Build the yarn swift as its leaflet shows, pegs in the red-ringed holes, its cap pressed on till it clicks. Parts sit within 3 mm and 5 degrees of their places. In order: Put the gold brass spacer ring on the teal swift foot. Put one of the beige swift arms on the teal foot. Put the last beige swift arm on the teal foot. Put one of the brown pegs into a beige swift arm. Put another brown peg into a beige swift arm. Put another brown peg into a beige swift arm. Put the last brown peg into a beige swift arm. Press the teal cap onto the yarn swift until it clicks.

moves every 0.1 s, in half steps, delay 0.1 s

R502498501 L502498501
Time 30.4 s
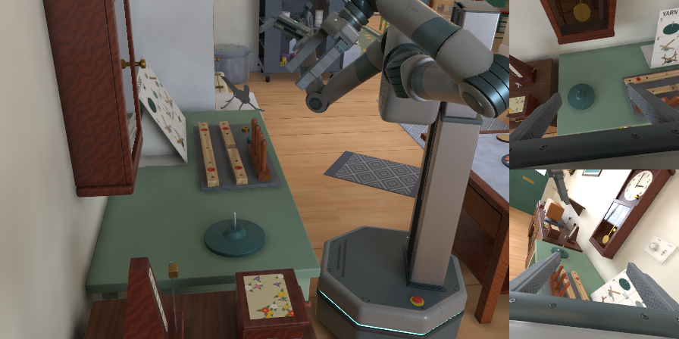C527 R520593688460507408414463534128e570669752 L523584540432573494489498599128e618571485

B500502500
B499507501
B497515503
B495524504
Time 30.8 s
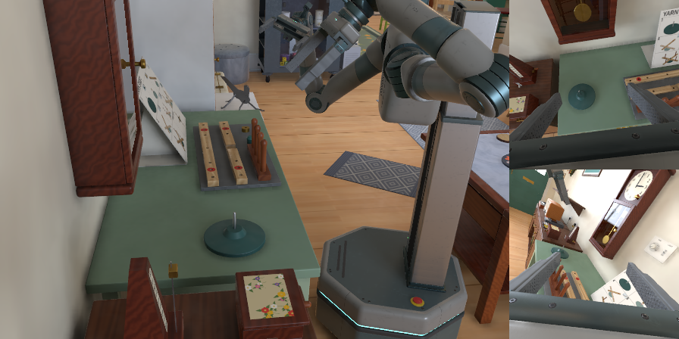C527 R519593686461507408414463534128e570669751 L523584539432573494488498599128e618571484

B493532505
B492539506
B491545508
B490551509
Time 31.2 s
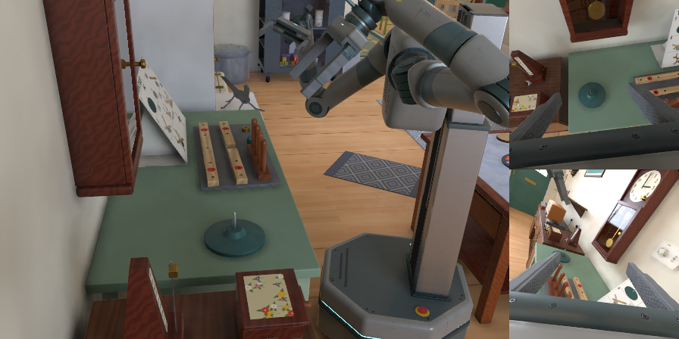C527 R519593670462507408413463533128e569669738 L525584522432573492487498599128e620571471

B488557510
B487562511
B487566511
B486569512
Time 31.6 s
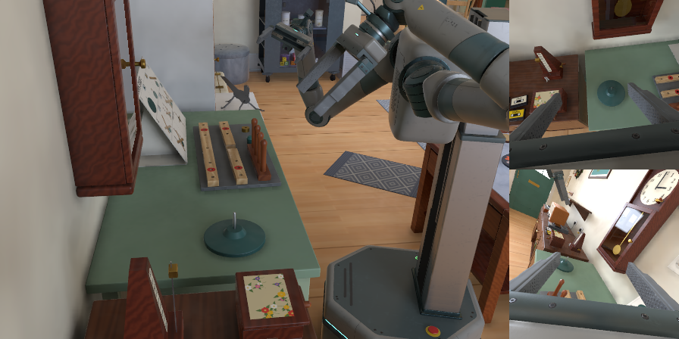C527 R518593642465507407412463530128e566669712 L529584495433573491484498599128e625571447

B486571512
B485572513
B485573512
B485573513
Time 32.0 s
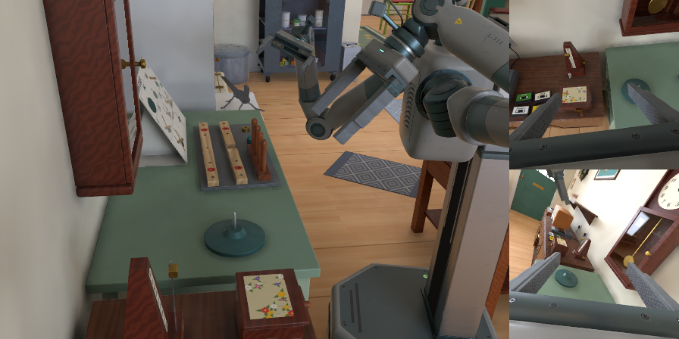C527 R518593607468507405411463527128e564669680 L534584460433573488480498598128e632571417

B485573512
B486571512
B486568511
B487563511
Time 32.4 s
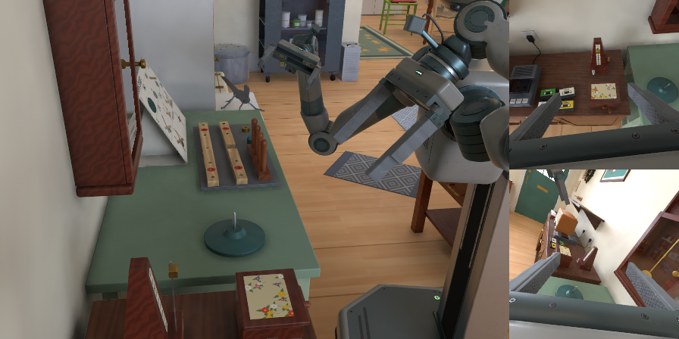C527 R520593572471507404410463524128e563669647 L541584426433573486477497597128e640571386

B488559510
B489554510
B490548509
B491541507
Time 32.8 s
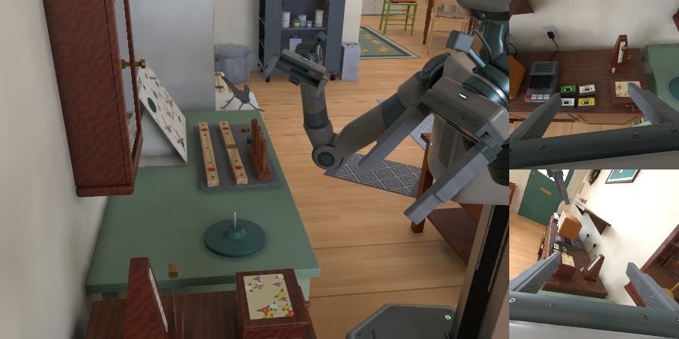C527 R522593544474507404410463521128e563669619 L547585399434573484474498597128e648570361

B493535506
B495528505
B496520503
B498511502
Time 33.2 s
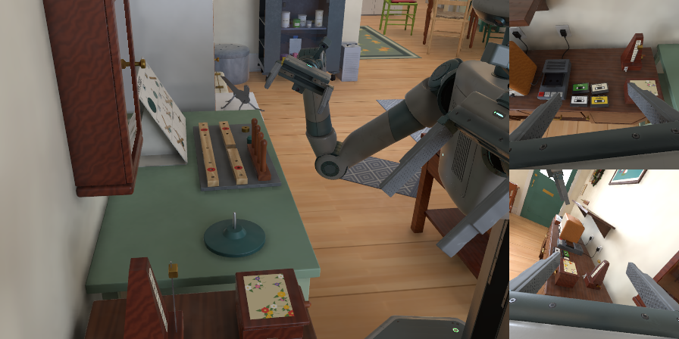C527 R524593527476507403409463520128e563669600 L551585382434573483473497596128e653570344

hold
hold
hold
hold
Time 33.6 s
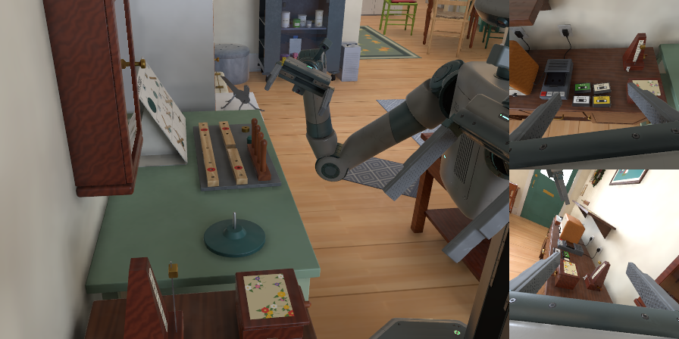C527 R524593527476507403409463520128e563669599 L551584382434573483472498596128e654570343

hold
R497490521500504500497
R491484548502510500491
R480484585503518497500
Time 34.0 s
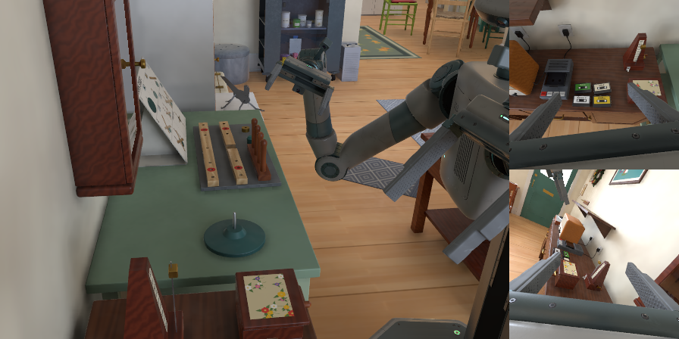C527 R523592528475507403409463521119e563669599 L552584381434573483472498596128e654571343

R477492611507524496494
R471508629511530493500e536480586
R469522638514534490495e547484587
R469536638515536488500e556488583
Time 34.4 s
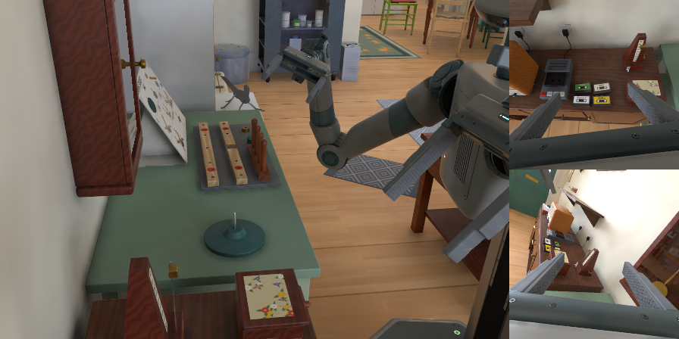C527 R519592546462512408412464532108e567665612 L552584382434573483472498596128e654571343

R469546638517536485495e562488581
R469554638518536483500e565488576
R471558637520536481495e564486573
R471562637519536479500e563484569
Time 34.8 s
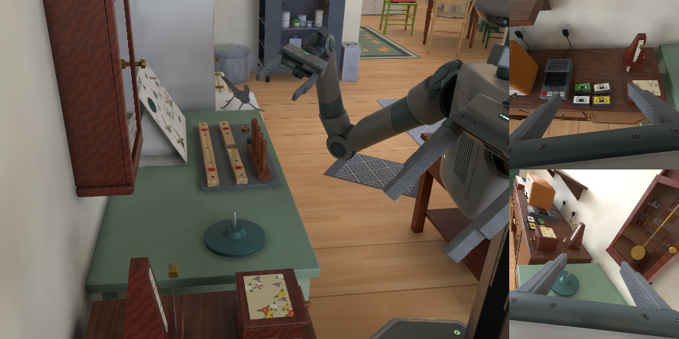C527 R513600569446525420417468546098e576663625 L552584382434573483472498596128e654571343

R472564635519536477495e559480563
R472566635518536475500e556478558
R474566634518536473496e553476555
R477566636518536473500e553470555
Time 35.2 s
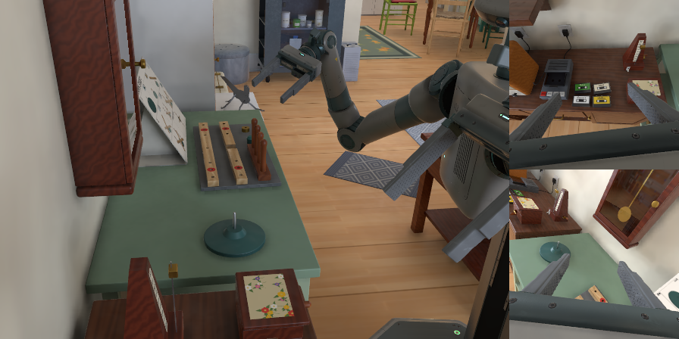C527 R508611592435541435424473559089e587661636 L552584382434573483472498596128e654571343

R478566633515536471495e567456570
R478566633515536469500e565450568
R478566633513536468495e552450559
R480566633511536468500e533458541
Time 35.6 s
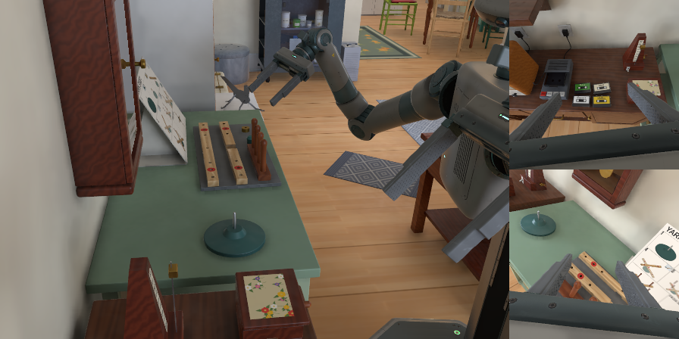C527 R504622614432557453433480572079e597654646 L552584382434573483472498596128e654571343

R480566633511536468495e522462531
R482566632509536469500e513464526
R482566632507536469495
R482566631505536470500
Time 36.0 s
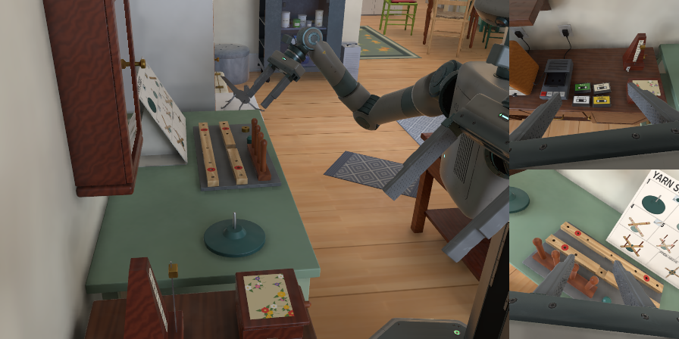C527 R501634637437571470446487583069e602647653 L552584382434573483472498596128e654571343

R482568631503536472495
R483568628502536475500e490474511
R484570626500536477494e483478504
R483572622498534478500e475482500
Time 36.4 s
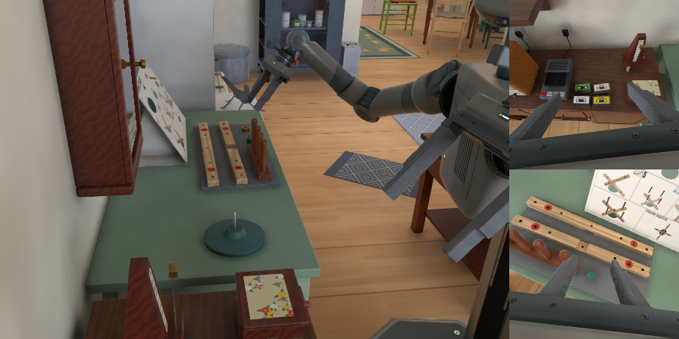C527 R497645659444581482462494592058e602642656 L552584382434573483472498596128e654571343

R483576620499534480495e473482499
R483578612498530484500e470486495
R484576601499528488497
R486566576500520494500
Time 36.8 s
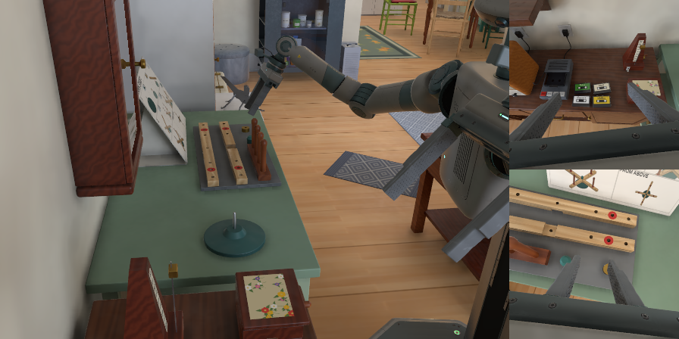C527 R494660681452587491481500598050e596638656 L551584382434573483472498596128e654571343

R490552552501514496500
R495530528
R497512511
hold
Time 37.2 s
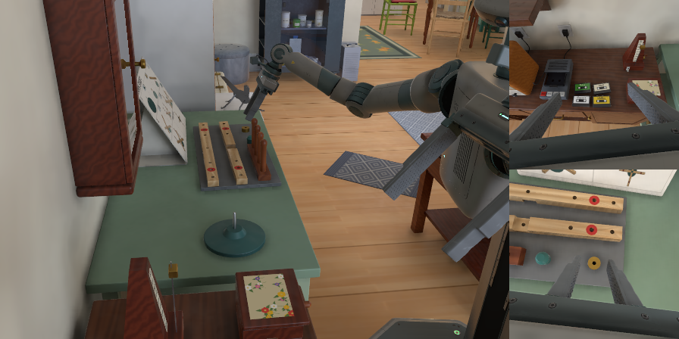C527 R493667688454589494487500599050e594637655 L552584382434573483472498596128e654571343

hold
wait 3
R502496500
R504494499
hold
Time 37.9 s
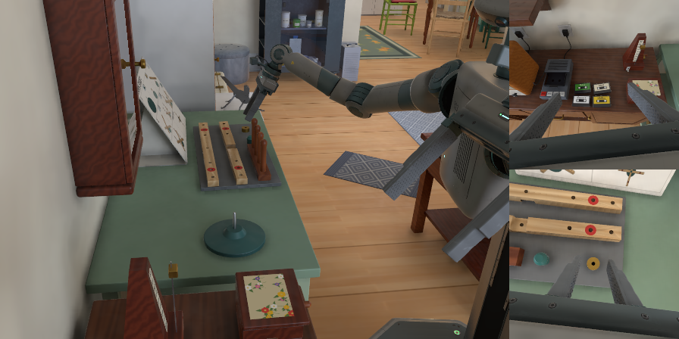C527 R493667688454588494487500599050e594638655 L552584382434573483472498596128e654571343

hold
hold
hold
R496514499
R489532499
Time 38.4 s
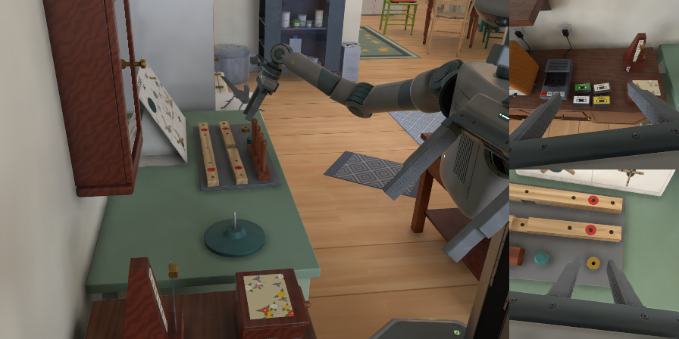C527 R493667688454588494487500599050e595637655 L552584382434573483472498596128e654571343

R489550497
R491556498
R498552499500500502500
R500540500e501524489
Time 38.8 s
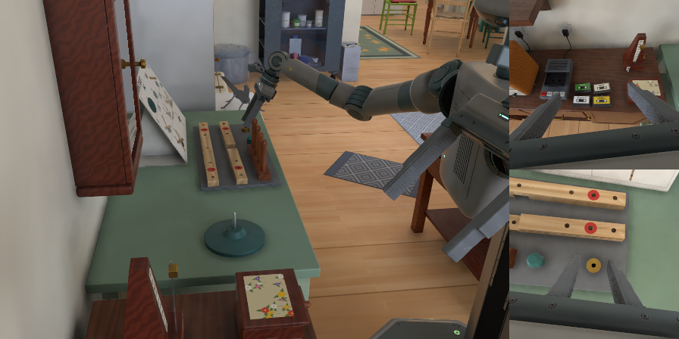C527 R491676687454588494487500599050e594641653 L551584382434573483472498596128e654571343

R502524500
hold
hold
hold
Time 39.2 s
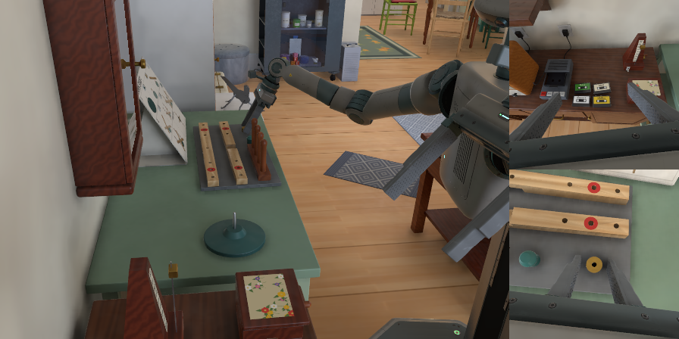C527 R491679688453588494488500599050e594643652 L552584382434573483472498596128e654571343

R502496500500500500460
R502498500500500500460
R502498500500500500463
hold
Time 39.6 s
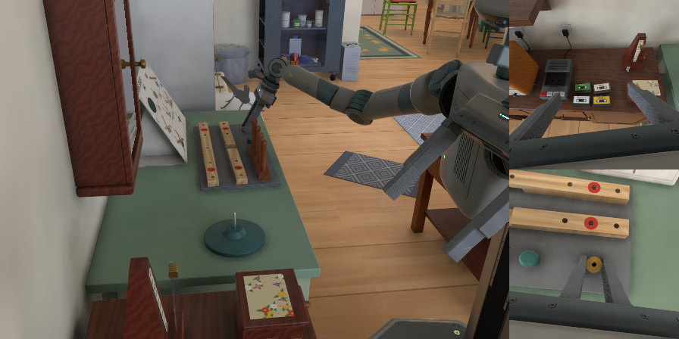C527 R491679688453588494488500599029e594643652 L552584382434573483472498596128e654571343

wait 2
R501478498
R498458490
R492432469500496500500
R487420441500494500500
R482416414500490500500e478492493
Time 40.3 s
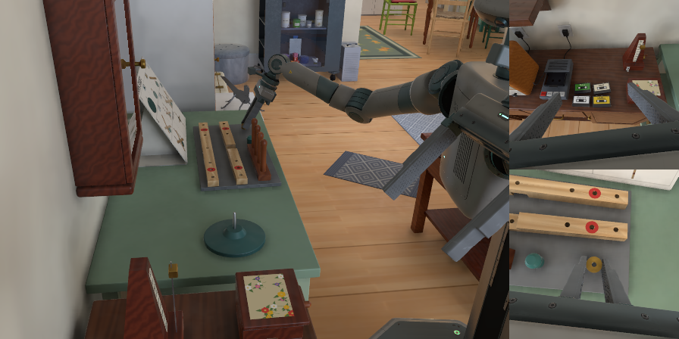C527 R491675686453588494487500599029e594641653 L552584382434573483472498596128e654571343

R481422393498488500500e474498488
R482432379498488500500e471506483
R484440372498488500500e470508481
R489450369498488500500e472514478
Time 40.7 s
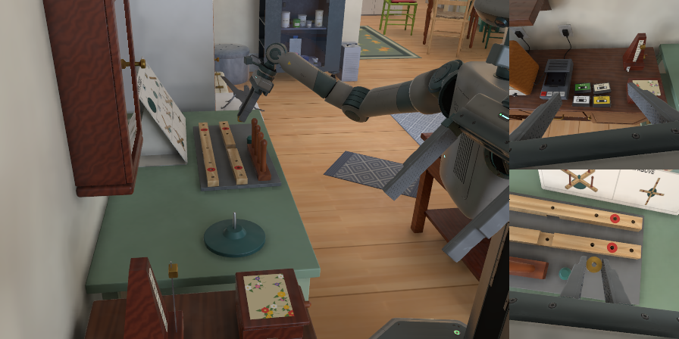C527 R487662670454588492482500598029e590640652 L552584382434573483472498596128e654571343

R495454367498488500500e478504487
R500462362498488500500e486494495
R504468361500488500500e495484505
R508476360498488500500e490488501
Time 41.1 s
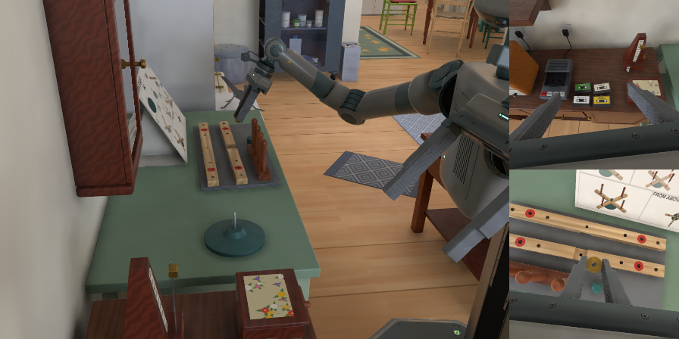C527 R486654648454588489475500597029e587641649 L551584382434573483472498596128e654571343

R510480361498488500500e487488499
R514484360498490500500e482492494
R516486360498490500500e474494488
R518490359498490500500e472490488
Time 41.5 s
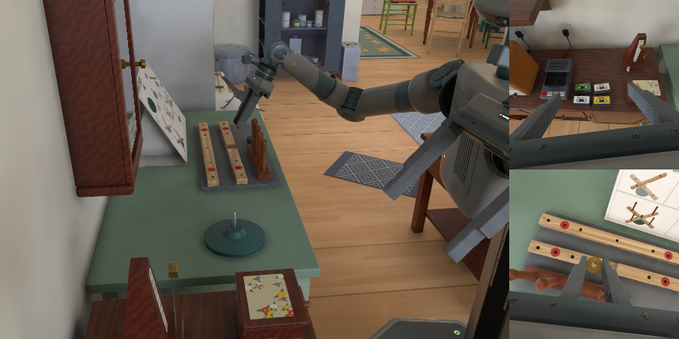C527 R487650622455588486469499595029e584639649 L552584382434573483472498596128e654571343

R520492359e464496480
R520496361498492500500e462492481
R522498360498492499500e454492474
R521498363498492499500e448494468
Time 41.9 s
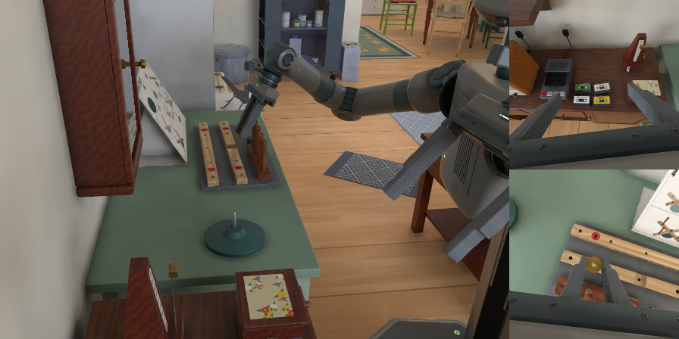C527 R490649598455588484465499594029e578638646 L552584382434573483472498596128e654571343

R522498360498494499500e444488465
R520498361498494500500e440490458
R518498361498494500500e435480457
R517500362498494500500e430488443
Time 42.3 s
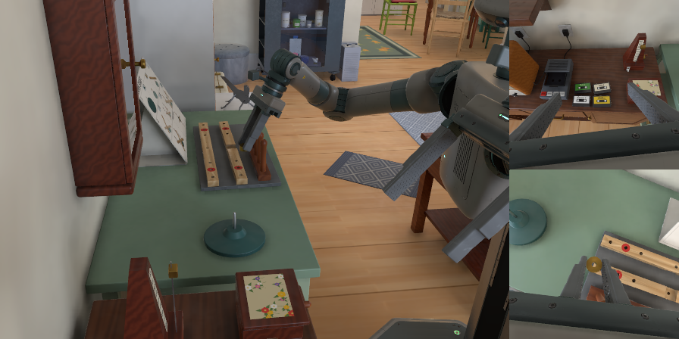C527 R493649578456588482462500592029e571636641 L552584382434573483472498596128e654571343

R513500363500494500500e427484440
R512502361500494500500e425484430
R508500362500494500500e422480421
R504502363e426478422
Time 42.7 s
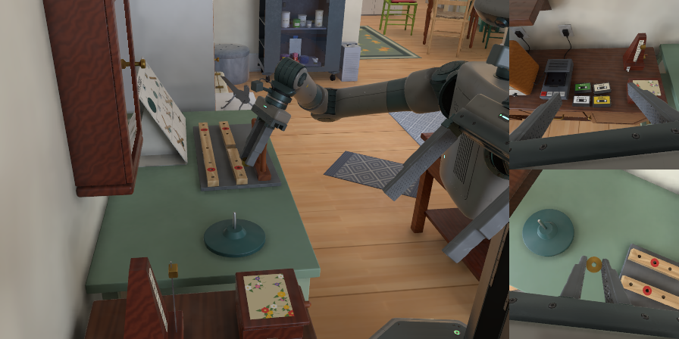C527 R495650554457588481459500591029e558634631 L552584382434573483472498596128e654571343

R502506363498494500500e430482411
R500512370e439496406
R500520378498494500500e449508406
R501524405
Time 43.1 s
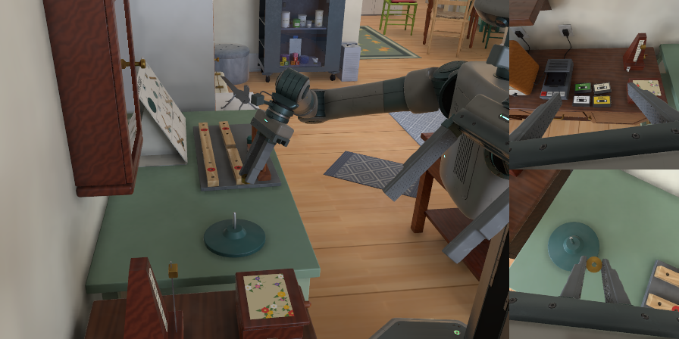C527 R495652528458588480456500590029e544631612 L552584382434573483472498596128e654571343

R502524434
R503516464
hold
hold
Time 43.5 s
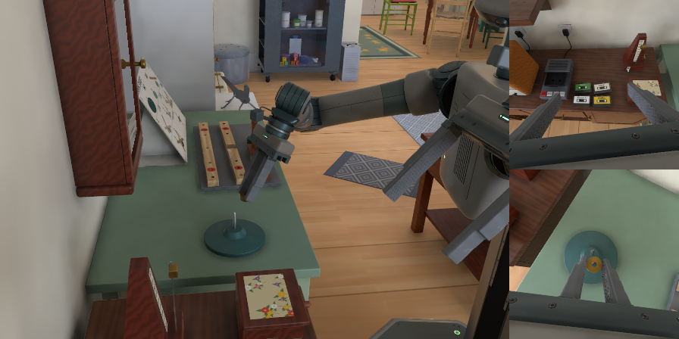C527 R495656517458588479455500589029e542633606 L551584382434573483472498596128e654570343

hold
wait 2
R501498504
hold
hold
